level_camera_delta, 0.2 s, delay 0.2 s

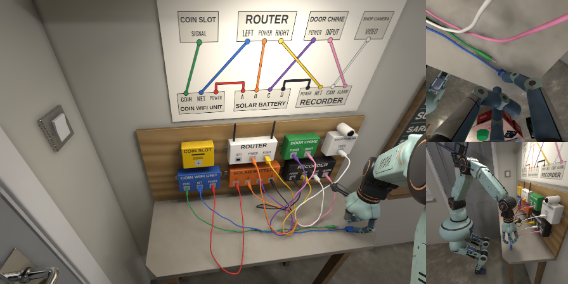R 483 621 397, 5 100 1, 99 -5 12, 29, tips 0 29 102, 17 9 147, -16 10 147. Base. Head -8 34. Camera 1428, 0 56 83, 100 0 0

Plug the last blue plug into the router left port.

R491530505500498500499t500500500i500500500m500500500 B500500500
